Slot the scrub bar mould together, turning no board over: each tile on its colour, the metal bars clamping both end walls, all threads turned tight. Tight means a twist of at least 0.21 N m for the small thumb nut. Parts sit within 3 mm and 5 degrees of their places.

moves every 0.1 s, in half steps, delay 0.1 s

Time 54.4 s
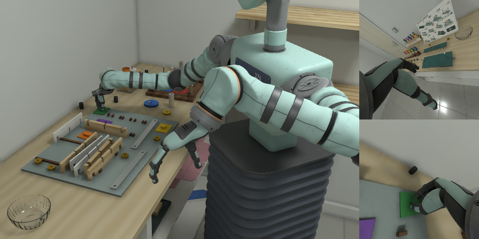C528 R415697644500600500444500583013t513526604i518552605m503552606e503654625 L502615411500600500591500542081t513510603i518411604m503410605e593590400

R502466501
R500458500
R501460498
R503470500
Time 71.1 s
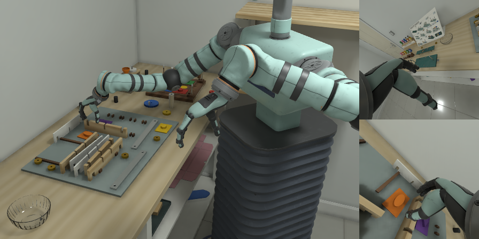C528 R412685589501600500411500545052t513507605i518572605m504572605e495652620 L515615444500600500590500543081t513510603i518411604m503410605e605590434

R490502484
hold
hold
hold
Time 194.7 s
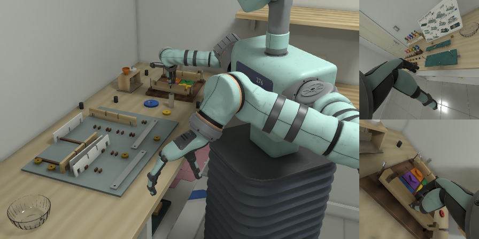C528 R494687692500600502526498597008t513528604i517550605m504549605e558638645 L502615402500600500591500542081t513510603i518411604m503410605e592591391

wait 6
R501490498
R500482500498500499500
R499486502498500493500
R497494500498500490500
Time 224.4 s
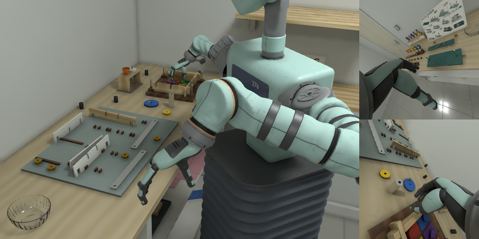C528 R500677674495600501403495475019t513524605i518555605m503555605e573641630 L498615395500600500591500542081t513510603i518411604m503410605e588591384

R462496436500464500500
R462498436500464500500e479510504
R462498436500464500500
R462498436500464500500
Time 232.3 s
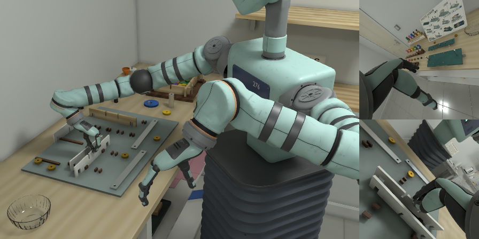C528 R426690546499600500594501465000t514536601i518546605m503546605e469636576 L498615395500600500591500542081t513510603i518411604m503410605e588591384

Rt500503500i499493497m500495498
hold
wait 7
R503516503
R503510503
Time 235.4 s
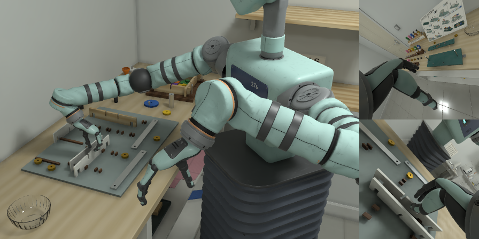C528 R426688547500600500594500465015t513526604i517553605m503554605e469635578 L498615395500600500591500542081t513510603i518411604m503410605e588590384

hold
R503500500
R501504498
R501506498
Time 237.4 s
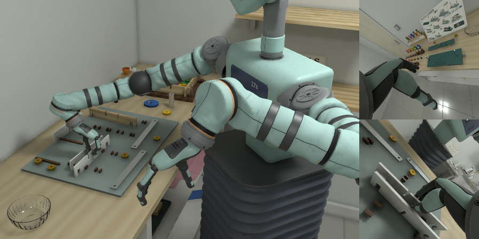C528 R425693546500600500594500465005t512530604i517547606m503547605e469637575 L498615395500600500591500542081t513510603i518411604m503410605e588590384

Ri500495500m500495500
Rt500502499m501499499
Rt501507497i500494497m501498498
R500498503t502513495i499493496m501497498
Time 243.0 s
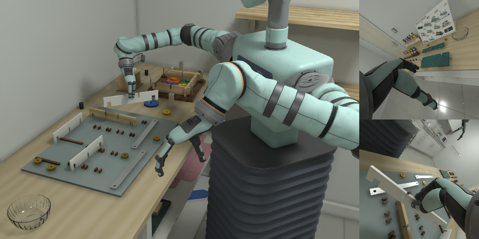C528 R456668618499600500515500401001t513531604i518542605m504545605e519613659 L504615417500600500591500542081t513510603i518411604m503410605e595591406

R530498558498536499500e565502525
R532498559501536498500t505513495i499495497
R532498559501536498500
R530498561500536500500
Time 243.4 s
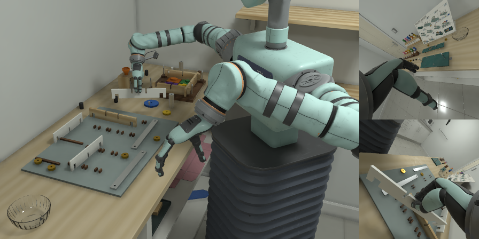C528 R461668630500600500490500400001t513531604i518542605m504545605e530613663 L504615417500600500591500542081t513510603i518411604m503410605e595590406

R529496560500536500500
R530496558501536498500
R530498558501536498500
R530498558502536501500e558520501
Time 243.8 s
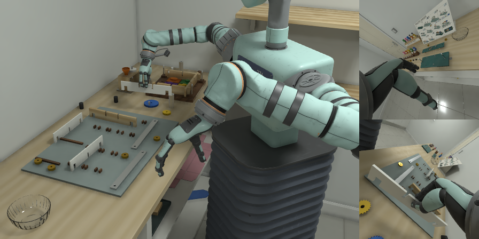C528 R468668643500600500463500407001t513531604i517542605m504545605e544615666 L504615417500600500591500542081t513510603i518411604m503410605e595591406

R530498558502536501500e557530497
R530498558500536500500e551526495
R530496558500536500500e543520494
R530496558501536498500e543522491
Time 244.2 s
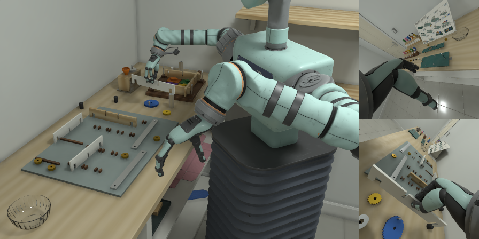C528 R475668658500600500436499423001t513531604i517542605m504545605e559621665 L505615417500600500591500542081t513510603i518411604m503410605e595591406

R530496558501536498500e542520490
R529498560500536500500e538510492
R529498560502536501500e534518489
R530496558502536501500e530522488
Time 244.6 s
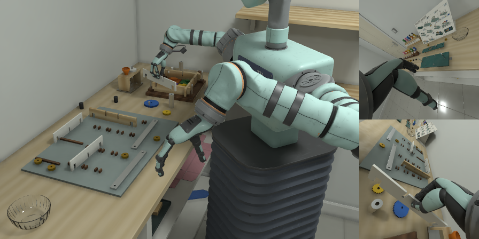C528 R480668670500600499419500441001t513531604i517542605m504545605e565623664 L505615417500600500591500542081t513510603i518411604m503410605e595591406

R530496558500536500500e528508491
R530496558501536498500e523502493
R529496557501536498500e519516490
R529498560500538500500e516518490
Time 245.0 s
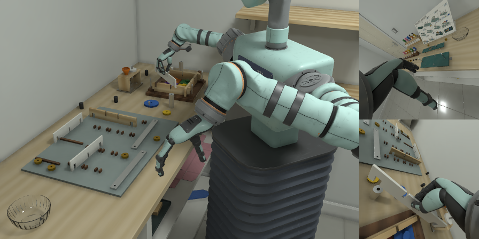C528 R487668683500600500406500466001t513531604i517543606m504545605e571626661 L505615417500600500591500542081t513510603i518411604m503410605e595591406

R529498560500538500500e516508493
R529496557503536500500
R529496557503536500500
R529498560502536501500t503513496i500494497e503518493
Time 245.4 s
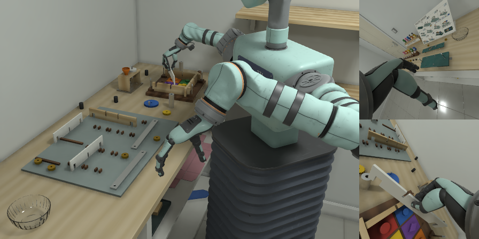C528 R493668698500600500400500498001t513531604i517543606m504545605e576628660 L505615417500600500591500542081t513510603i518411604m503410605e595591406

R529502560500536500500e499522492
R527508555500536500500
R525520549503532500500
R520528539503524500500
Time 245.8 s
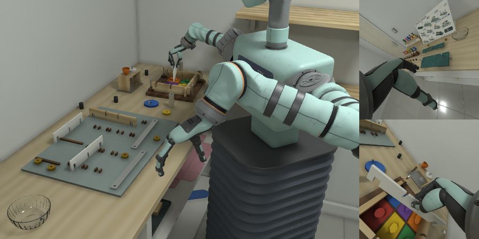C528 R500671711500600499403500524001t513531604i518542605m504545605e576632658 L505615417500600500591500542081t513510603i518411604m503410605e595591406

R511528522500514500500
R503524505
R501512498
R501502498
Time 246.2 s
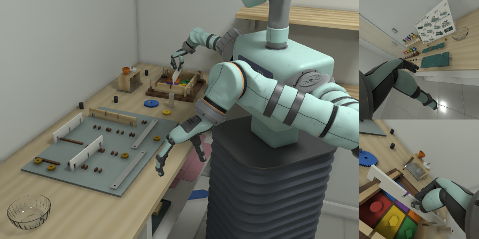C528 R501676714500600499405500530001t513531604i518542606m504545605e575634658 L505615417500600500591500542081t513510603i518411604m503410605e595591406

hold
hold
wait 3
R500498500503506503500
R500498503503510505500
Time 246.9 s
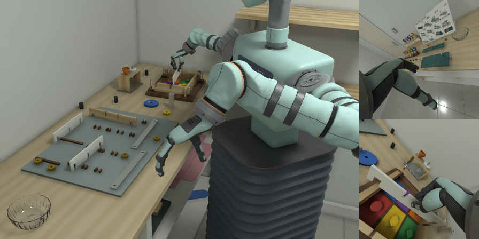C528 R501677714500600500405500531001t513531604i518542606m504545605e575635657 L505615417500600500591500542081t513510603i518411604m503410605e595591406

R500496503502512507500
R500498503503512505500
R502504501502510504500
R500506500502506504500
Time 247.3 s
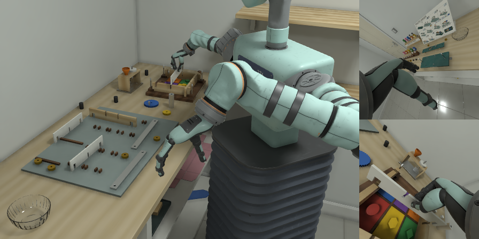C528 R501677715496600502408495539001t513531604i518542606m504545605e577637656 L505615417500600500591500542081t513510603i518411604m503410605e595591406

R500504500
hold
hold
hold
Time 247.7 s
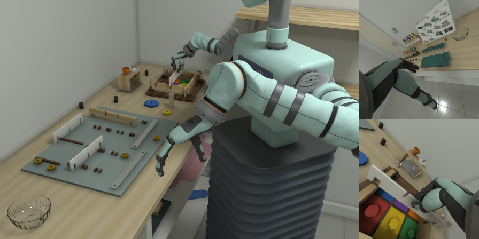C528 R500678715494600503409494541001t513531604i518542606m504545605e577637655 L505615417500600500591500542081t513510603i518411604m503410605e595591406

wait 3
R503498500
R503502500500502500500
R500504500
R500504500
R501502498t503514495i499495497m500499500
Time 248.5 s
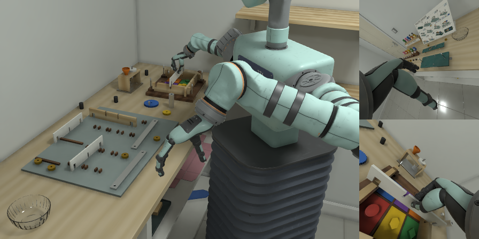C528 R501680715495600503409494542001t513531604i518542606m504545605e577638655 L505615417500600500591500542081t513510603i518411604m503410605e595591406

R501500498
hold
hold
hold
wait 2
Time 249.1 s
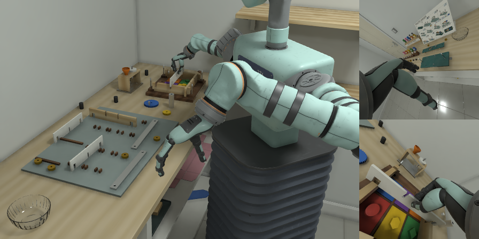C528 R501680715495600503409494542001t513531604i518543606m504546606e577638655 L505615417500600500591500542081t513510603i518411604m503410605e595591406

hold
Rt504514495i499495497m500497499
R501498498500502500500
hold
R502496501500502503500
R502496501
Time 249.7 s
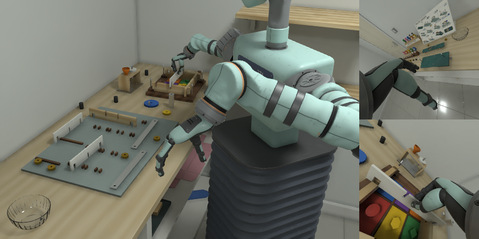C528 R501680715494600503410493543001t513531604i518543606m504545606e577639655 L505615417500600500591500542081t513510603i518411604m503410605e595591406

hold
hold
R502496501
R500498500
R500498497
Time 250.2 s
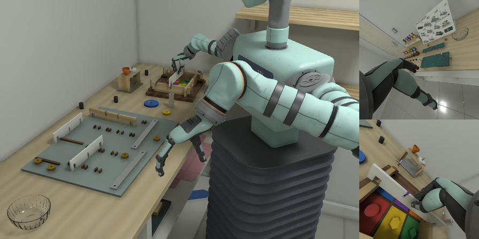C528 R501681715493600503410493543001t513531604i518543606m504545606e577639655 L505615417500600500591500542081t513510603i518411604m503410605e595591406

R501496496
R501496496
hold
hold
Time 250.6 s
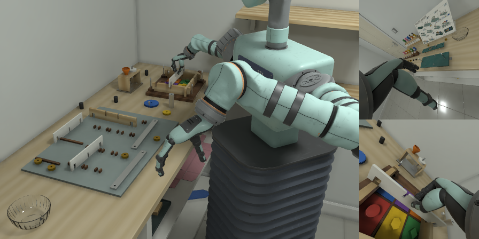C528 R501681715493600503410493543001t513531604i518543606m504545606e577639654 L505615417500600500591500542081t513510603i518411604m503410605e595591406

hold
R502496501
hold
hold
hold
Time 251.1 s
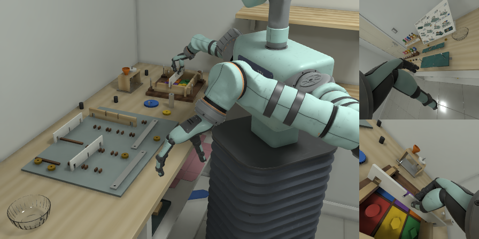C528 R501681715493600503410493543001t513531604i518543606m504545606e577639654 L505615417500600500591500542081t513510603i518411604m503410605e595591406

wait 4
R501498498501498498500
R501502498503496500500
R500506500503494500500
R500506500
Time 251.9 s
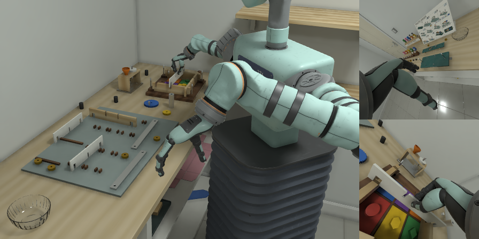C528 R501681715494600504409492541001t513531604i518543606m504545606e577640654 L505615417500600500591500542081t513510603i518411604m503410605e595591406

R501506498
R501508498
R501508498
R501508498
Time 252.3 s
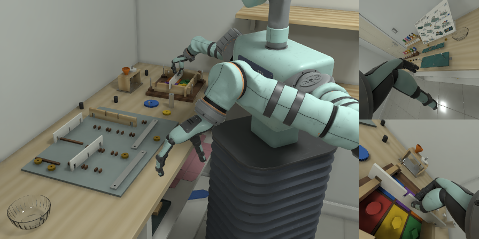C528 R501684715494600504409493540001t513531604i518543606m504545606e576641654 L505615417500600500591500542081t513510603i518411604m503410605e595591406

R501508498
R501506498
hold
hold
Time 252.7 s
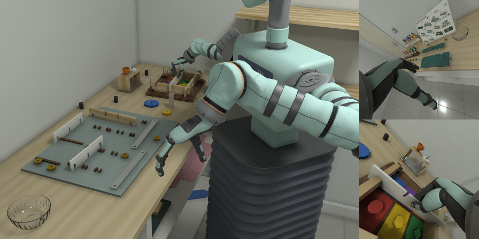C528 R501686715494600504409493540001t513531604i518543606m504545606e576642653 L505615417500600500591500542081t513510603i518411604m503410605e595591406

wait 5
R500498500
R500502500
R501506498
R503506500
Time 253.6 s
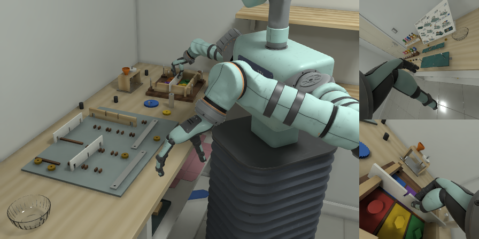C528 R500687715494600504409493540001t513531604i518543606m504546606e575642653 L505615417500600500591500542081t513510603i518411604m503410605e595591406

R503504500
R501506498
R500506500
R500502500
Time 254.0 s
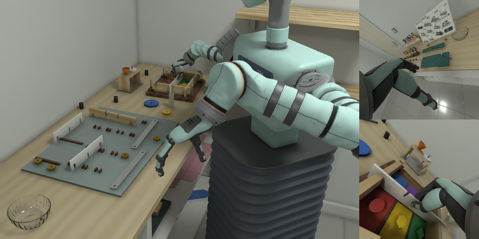C528 R501689715494600504409493540001t513531604i518543606m504546606e575643653 L505615417500600500591500542081t513510603i518411604m503410605e595591406

R501500498
R501500498
hold
Rt503513495i499494497m500497498
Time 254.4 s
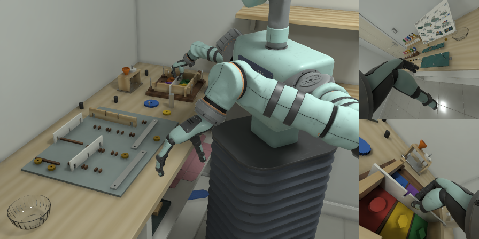C528 R501689715494600504409493540001t513531604i518543606m504546606e575643653 L505615417500600500591500542081t513510603i518411604m503410605e595591406

hold
R500500500
hold
hold
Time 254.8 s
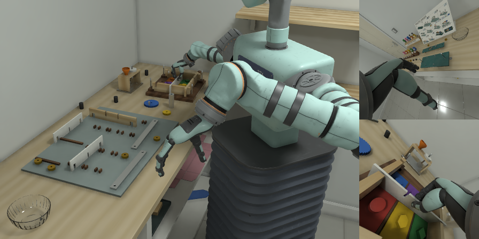C528 R501690715494600504409493540000t513531604i517543606m503546605e575644653 L505615417500600500591500542081t513510603i518411604m503410605e595591406

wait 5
R500496500
hold
R500494500
hold
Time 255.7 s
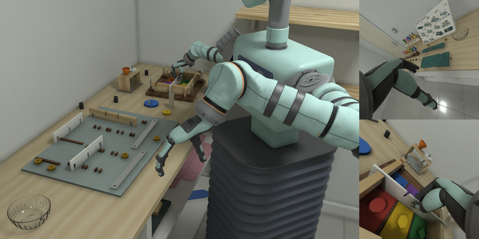C528 R501689715494600504409493540001t513531604i517543606m503546605e575643653 L505615417500600500591500542081t513510603i518411604m503410605e595591406

hold
hold
R501498498
R500500500
R500500500
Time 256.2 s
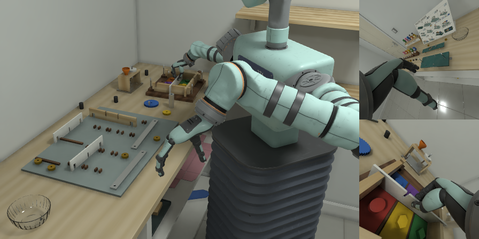C528 R500690715494600504409493540001t513531604i517543606m503546605e575643653 L505615417500600500591500542081t513510603i518411604m503410605e595591406

R501500498
hold
hold
R501498498
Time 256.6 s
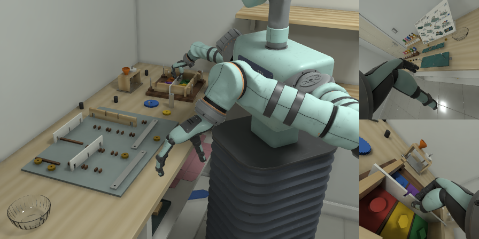C528 R501690715494600504409493540001t513531604i517543606m503546605e575644653 L505615417500600500591500542081t513510603i518411604m503410605e595591406

hold
hold
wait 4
Rt501506498i500497499m500498499
Rt500499500i500501500m500499500
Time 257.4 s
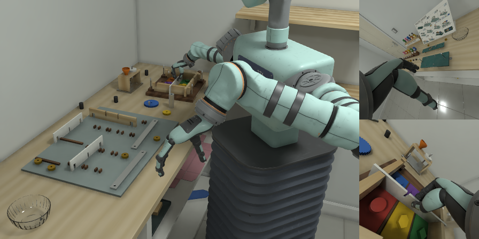C528 R501690715494600504409493540001t513531604i517543606m503546605e575644653 L505615417500600500591500542081t513510603i518411604m503410605e595591406

Rm500501500
Rt500499500i500502501m500502500
Rt501499500i500503501m500503500
Rt501498500i500504501m500504500
Rt501494500i500512500m500506500
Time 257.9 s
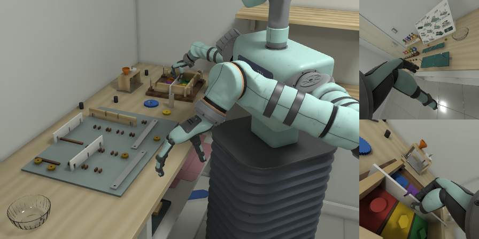C528 R501690715494600504409493540005t513528604i517545606m503548605e575644653 L505615417500600500591500542081t513510603i518411604m503410605e595591406

Rt500495500i500510499
Rt500498500i500507499
Rt500501500i500502499
hold
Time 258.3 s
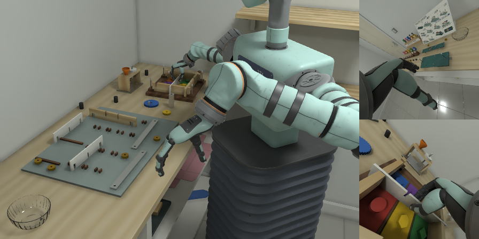C528 R501690715494600504409493540016t513525604i517554606m503553605e575644653 L505615417500600500591500542081t513510603i518411604m503410605e595591406

hold
hold
R501494498
hold
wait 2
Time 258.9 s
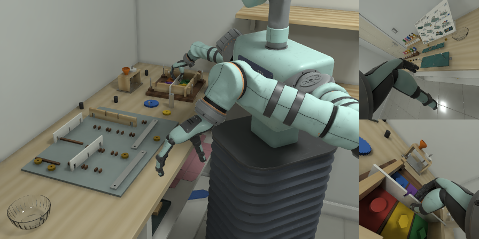C528 R501690715494600504409493540015t513525604i517553605m503553605e575644653 L505615417500600500591500542081t513510603i518411604m503410605e595591406

R500484500t499495500i500505500m500505500
R497470495500498500500
R485460477501488498500
R473458457501480498500t500498500
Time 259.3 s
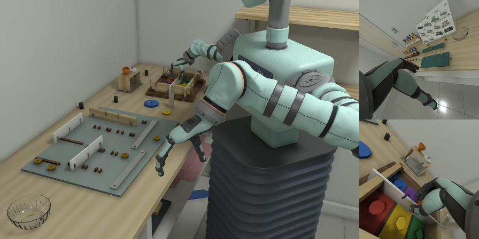C528 R499685713494600505407493536024t512521604i517558605m503558605e576641654 L505615417500600500591500542081t513510603i518411604m503410605e595591406

R461470440500472500500
R453484431498466499500e487504503
R450492428500466497500
R448496427498466499500
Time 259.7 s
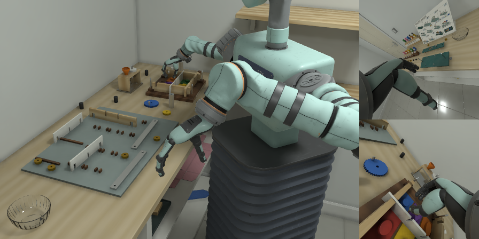C528 R489681698495600504401494514025t512521604i517558605m503558605e574641655 L505615417500600500591500542081t513510603i518411604m503410605e595591406

R448498427498464499500
R450496428498464499500
R451496427498466499500
R451498427498466499500
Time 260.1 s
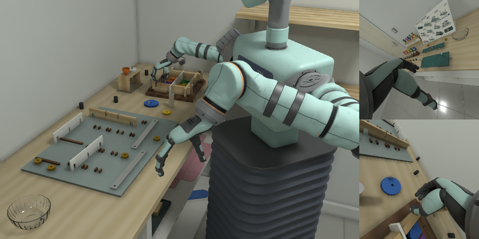C528 R478681682495600502401496487025t512521604i517558605m503558605e568641656 L505615417500600500591500542081t513510603i518411604m503410605e595591406

R451498427500466500500
R450496428501466498500
R450496428500464497500e448506504
R451496427498464499500
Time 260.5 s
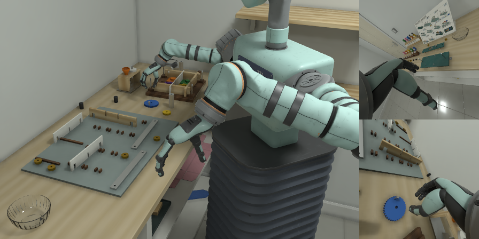C528 R466681666497600502408497461025t512521604i517558605m503558605e558642658 L505615417500600500591500542081t513510603i518411604m503410605e595591406

R451496427498466499500
R451496427498466499500
R451496427498466499500
R451496430501466498500
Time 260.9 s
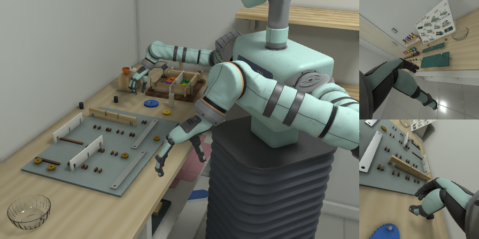C528 R456681651498600500420498441025t512521604i517558605m503558605e548642658 L504615417500600500591500542081t513510603i518411604m503410605e595591406

R450496428500466500500
R451496427498466499500
R453496428498466499500
R453496428500466500500
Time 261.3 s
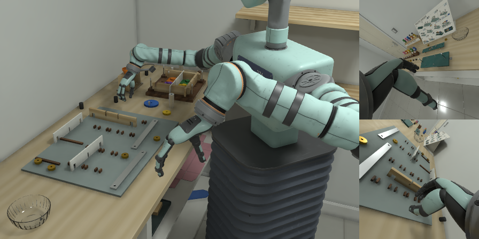C528 R445681635499600500438500421025t512521604i517558605m503558605e532641656 L504615417500600500591500542081t513510603i518411604m503410605e595591406

R453498431500466500500e424508464
R458504438500470500500
R471514456500480500500
R486520476500488500500
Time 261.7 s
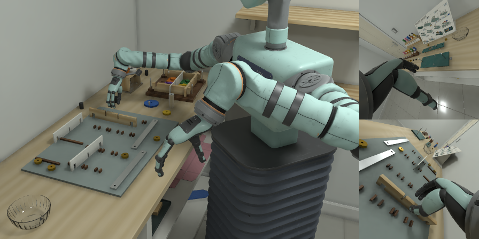C528 R435682621500600500459500409025t512521604i517558605m503558605e515642648 L504615417500600500591500542081t513510603i518411604m503410605e595591406

R498514490
hold
hold
hold
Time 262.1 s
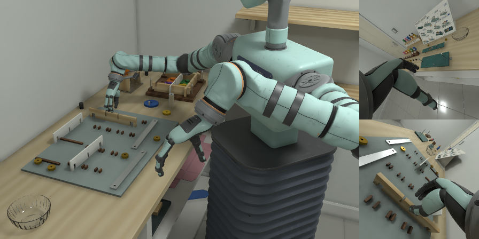C528 R433685619500600500462500408025t512521604i517558605m503558605e512644645 L505615417500600500591500542081t513510603i518411604m503410605e595591406

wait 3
R503496500
hold
hold
R502512501
R502526501
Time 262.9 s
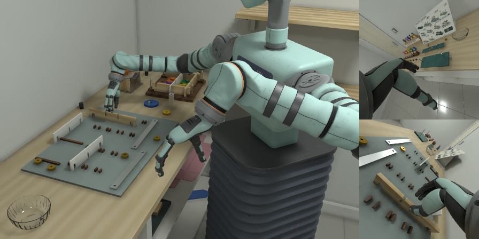C528 R433687619500600500462500408025t512521604i517558605m503558605e512645645 L505615417500600500591500542081t513510603i518411604m503410605e595591406

R503532500
R503532500
R503526500500500500500
R501516498
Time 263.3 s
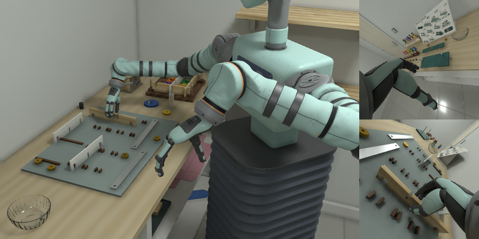C528 R434694619500600500462500408025t512521604i517558605m503558605e512647643 L504615417500600500591500542081t513510603i518411604m503410605e595591406

R501506498
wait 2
Rt500503500i500497500m500497500
Rt500505500i500495500m500495500
Rt500505500i500495500m500495500
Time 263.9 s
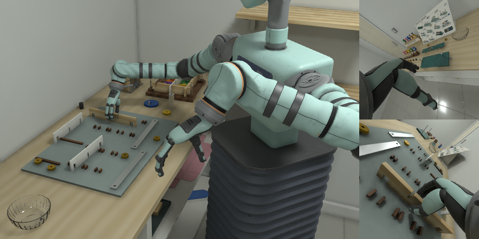C528 R433695619500600500462500408023t513522604i517557605m503557605e512648642 L505615417500600500591500542081t513510603i518411604m503410605e595591406

Rt500504500i500495500m500495500
Rt500504500i500495500m500495500
Rt500504500i500495500m500495500
Rt500504500i500494500m500495500
